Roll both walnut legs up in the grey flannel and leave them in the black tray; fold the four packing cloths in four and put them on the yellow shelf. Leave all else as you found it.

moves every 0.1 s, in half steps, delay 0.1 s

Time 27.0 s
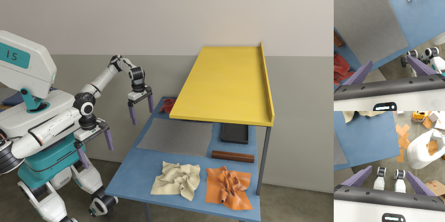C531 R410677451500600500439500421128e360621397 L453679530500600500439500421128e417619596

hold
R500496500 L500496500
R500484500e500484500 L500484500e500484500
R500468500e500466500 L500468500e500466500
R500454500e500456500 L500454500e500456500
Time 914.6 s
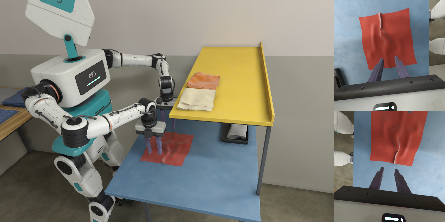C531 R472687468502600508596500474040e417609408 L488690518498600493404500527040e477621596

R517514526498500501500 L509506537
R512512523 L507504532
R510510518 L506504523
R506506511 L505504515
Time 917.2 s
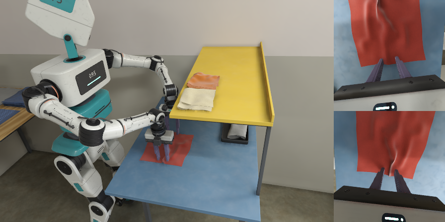C531 R479706475502600506597500475037e425619421 L492706528499600493403500524044e472627604

R499514498 L500510500
R499520498 L500512500
R500520500 L502512499
R500516500 L502512499
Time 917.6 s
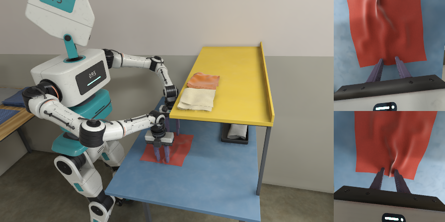C531 R479709475502600506597500475037e425620421 L492708528499600493403500524044e472628604

R498516501500500500497 L500514500
R498514501500500500496 L500514500
R498512501502500499509
R500512500502500499490 L500512500
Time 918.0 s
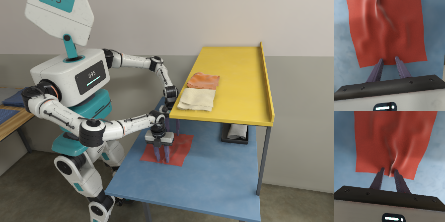C531 R479709475502600506597499475037e425621422 L492709528499600493403500525044e472628603

R499510498500500500503 L500510500
R499510498500500500490 L500508500500500500495
R500510500500500500490
R499510498500500500506
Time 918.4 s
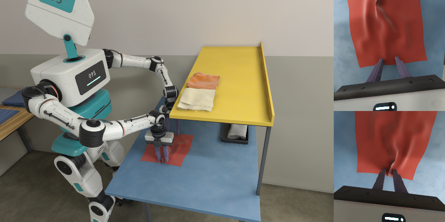C531 R479709475502600506597500475027e425621421 L492709528499600494403500525044e472628603

hold
L500510500
R499512498
hold
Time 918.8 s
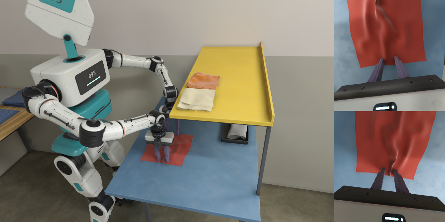C531 R479709475502600506597499475033e425621421 L492709528499600493403500525039e472628603

hold
R497512499500500500497 L500510500498500501495
hold
L500508500500500500500
R499512498500500500497
L501510502
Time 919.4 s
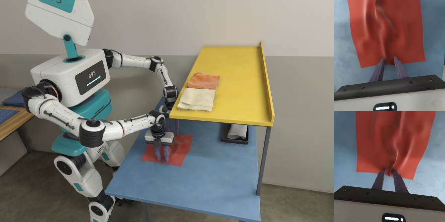C531 R479709475502600506597499475030e425621421 L492709528499600493403500525035e472628603

R499510498
R499510498500500500497 L501510502500500500495
hold
R499512498
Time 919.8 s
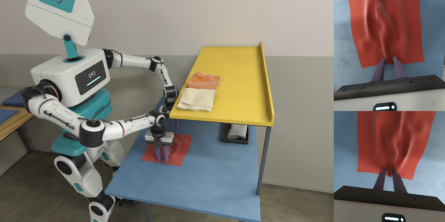C531 R479709475502600506597499475025e425621421 L492709528499600493403500525030e472628603

hold
R499512498500500500497 L501512502500500500496
hold
L501512502501500502497
L501510502
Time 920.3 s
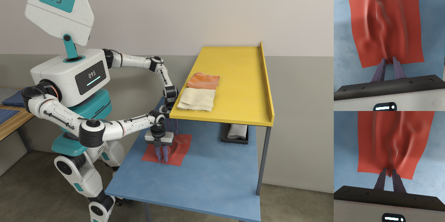C531 R479709475502600506597499475022e425621421 L492709528499600493403501525026e472628603

R499512498500500500497 L501510502500500500497
hold
hold
hold
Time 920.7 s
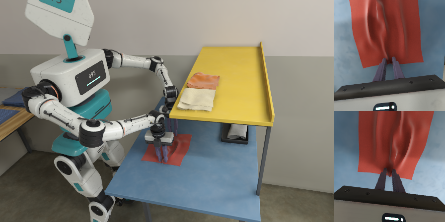C531 R479709475503600506597499475019e425621421 L492709528499600493403501525021e472628603

R499510498501500502496 L501512502500500500495
hold
R499512498500500500500 L499510503
hold
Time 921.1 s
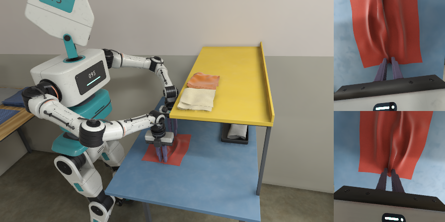C531 R479709475502600506597500475016e425621421 L492709528499600493403501525017e472628603

R499512498500500500497 L501510502501500502495
hold
L501510502
hold
R499512498500500500493 L501510502500500500494
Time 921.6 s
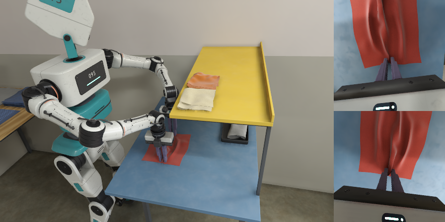C531 R479709475502600506597499475014e425621421 L492709528498600493403500525012e472628603

R499512498500500500493 L501510502500500500494
R499512498501500502495
R499512498501500502495 L499512503
R497512499500500500495
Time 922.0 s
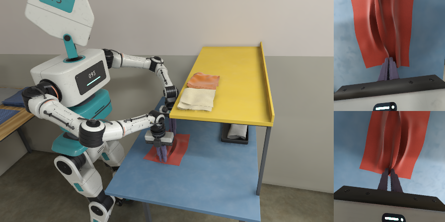C531 R479709475503600506597499475010e425621421 L492709527499600493403501525003e472628603

hold
hold
hold
hold
hold
hold
L499510503
hold
L499512503
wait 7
L499510503
hold
L499512503
hold
R495510498
hold
R497512497
hold
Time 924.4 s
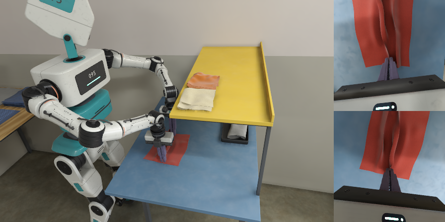C531 R479709475503600507597498475003e425621421 L492709527499600493403501525003e472628603

hold
hold
hold
L499510503
hold
L499512503
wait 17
L499510503
hold
hold
R497510497
R497508497 L499508503
R497506499 L499506503
R497502499 L499502503
R497496499 L499496503
R497490499 L499490503
R497482499 L499482503
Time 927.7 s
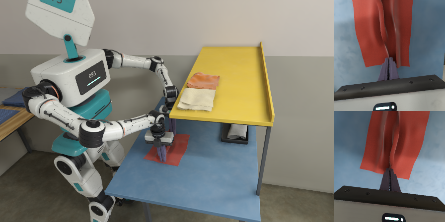C531 R479708475503600507597499475003e425621421 L492708528498600493403500525003e472628603

R497476499498500501500 L498476501501500497495
R498472501497500499500 L498472501
R498468501497500499500 L496470499501500497500
R494466500497500499500 L494468500501500497500
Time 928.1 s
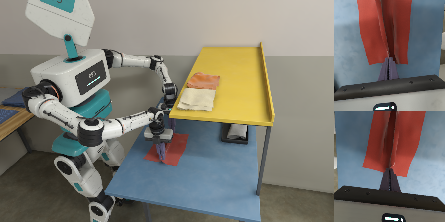C531 R478703475503600506597498475003e425618420 L492703528500600493403501525003e472626604

R494464502497500499500 L496464499501500497500
R496462501497500497500 L496460499501500496500
R498458501496500495500 L497458499499500492500
R497452499497502491500 L497452499499500490500
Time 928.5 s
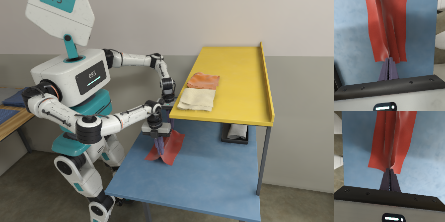C531 R477695475505600504597496475003e425614418 L491695528502600494403504525002e473623605

R495450498497502491500e496466489 L497448499499502490500
R495450498495500491500e497464491 L497450499500502489500
R496454499495500491500e494472489 L497454499499502492500
R495460498497504491500e495474491 L499462498499502492500
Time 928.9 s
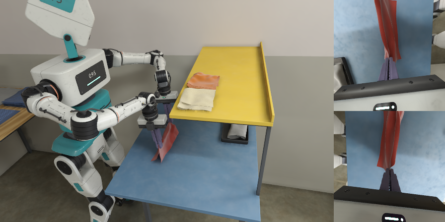C531 R477684475512599500596489474003e424607416 L490684527511599493404512525002e473619607

R492468496495508491500e495478493 L502468493499506490500
R490476495495514491500e496480495 L508474487497514486500
R485480495492522490500e500484500 L512478481495520487500
R480480490492524488500 L519482474495524487500
